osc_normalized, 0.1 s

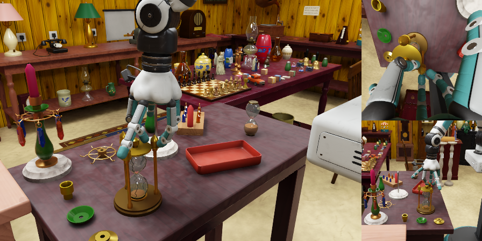R 462 290 158, 2 5 -100, -75 -66 -5, 23, tips 0 -20 146, 112 -37 129, 11 16 147, -12 16 147, -111 -36 131. Camera -24 628 433, 71 -60 -37, -65 -76 0

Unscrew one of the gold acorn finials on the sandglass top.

[-0.002, 0.000, -0.001, -0.002, -0.001, 0.006, 0.72, 0.000, 0.007, 0.000, 0.000, 0.000, 0.000, -0.003, -0.009, 0.003, 0.006, -0.007, 0.000, 0.000, 0.000, 0.000]
